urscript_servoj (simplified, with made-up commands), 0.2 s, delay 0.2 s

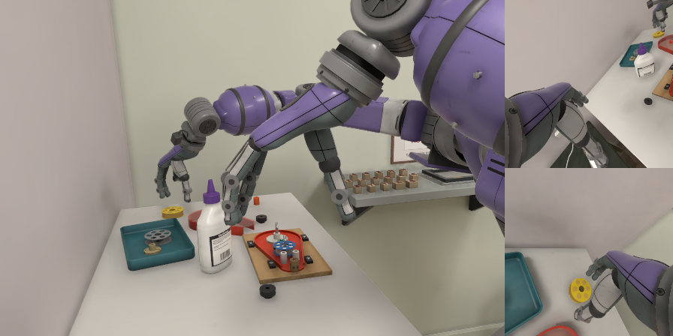R joints 134 36 -104 65 -112 74 -108, 702 -293 959, -1 1 -100, 79 -62 -1, 68, tips 15 5 125, 24 88 125, 6 88 126, -10 40 66. L joints -42 105 111 118 91 -89 32, 458 285 1108, 0 0 -100, -98 20 0, 96, tips 15 12 123, 21 -106 124, 4 -106 125, -13 -107 122. Torso joints 349. Base. Camera 491 721 1261, 1 -97 -23, -100 0 -5
right: servoj([2.3357, 0.6228, -1.8151, 1.1362, -1.9633, 1.2994, -1.8933])
right: rq_move(76)
right: set_thumb([0.015, 0.005, 0.125])
right: set_index([0.024, 0.088, 0.125])
right: set_middle([0.006, 0.088, 0.126])
right: set_ring([-0.010, 0.040, 0.066])
left: servoj([-0.7407, 1.8263, 1.9456, 2.0529, 1.5895, -1.5544, 0.5614])
left: rq_move(0)
left: set_thumb([0.015, 0.012, 0.123])
left: set_index([0.021, -0.106, 0.124])
left: set_middle([0.004, -0.106, 0.125])
left: set_ring([-0.013, -0.107, 0.122])
set_torso([0.349])
set_base([0.000, 0.000, 0.0000])

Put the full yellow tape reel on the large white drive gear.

right: servoj([2.3161, 0.5774, -1.8155, 1.0219, -1.9680, 1.2900, -1.8942])
